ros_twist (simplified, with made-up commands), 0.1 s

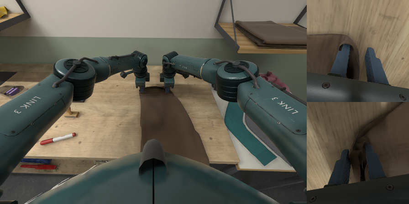R 647 -79 688, 17 -1 -98, -98 -2 -17, 26. L 646 66 691, 17 1 -98, 98 -1 17, 26. Base. Head 0 49. Camera 107 0 1185, 66 0 -75, 0 -100 0

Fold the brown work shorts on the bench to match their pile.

right_twist: {linear: {x: 0.028, y: -0.005, z: 0.010}, angular: {x: 0.00, y: -0.21, z: 0.08}}
right_gripper: {position: 0.026}
left_twist: {linear: {x: 0.036, y: 0.000, z: 0.006}, angular: {x: -0.08, y: -0.14, z: 0.01}}
left_gripper: {position: 0.026}
cmd_vel: {linear: {x: 0.000, y: 0.000}, angular: {z: 0.00}}
head: {pan: 0.00, tilt: 0.00}
